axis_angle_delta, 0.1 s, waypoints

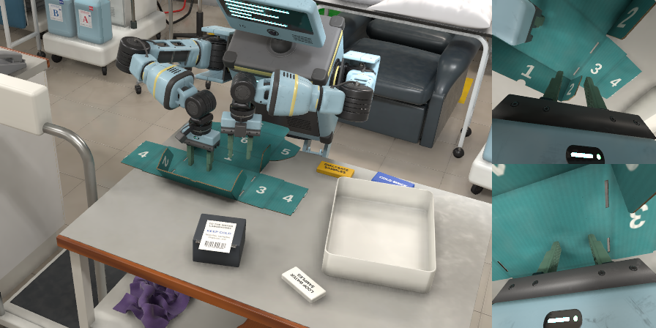R 480 -132 15, 1 0 -100, -9 -100 0, 53. L 524 11 117, 4 0 -100, -29 96 -1, 41. Base. Camera 2007 538 1114, -79 -27 -55, -35 94 5

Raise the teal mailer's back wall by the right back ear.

right position: 0.0 -0.1 -1.3; rotation: 0.76 0.62 0.18 1.0; gripper: 5.3
left position: -3.4 0.8 0.5; rotation: -0.07 -0.06 1.00 18.9; gripper: 5.3
base: 0.0 0.0 0.0
